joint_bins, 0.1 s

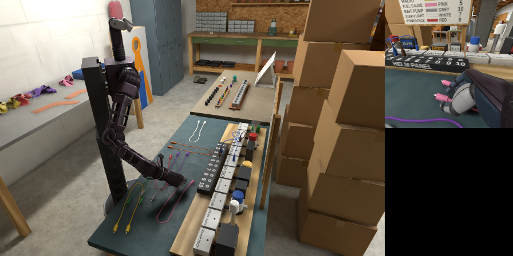R joints -33 24 56 79 89 -51 -15, 218 -523 21, 49 42 -76, 65 -76 0, 10, tips 13 24 104, 13 55 105, 5 36 62, -8 34 55, -18 33 49. Torso joints 744. Base. Camera -35 -1387 838, 30 81 -50, 94 -35 -2

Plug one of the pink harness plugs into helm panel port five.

129 127 127 126 128 129 126 21 128 128 128 128 127 128 128 128 128 128 128 128 128 128 128 128 128 128 128
